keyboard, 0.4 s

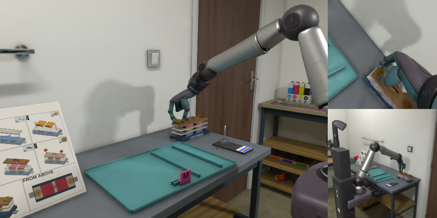R 62 268 1036, -1 100 0, -90 0 44, 18, tips 11 29 124, 26 62 126, 6 62 125, -10 43 56, -22 42 51. Base. Camera 355, 0 21 98, 100 0 0

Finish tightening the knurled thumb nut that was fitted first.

> e5 x15 thumb 1 0 0 index -1 -1 -1
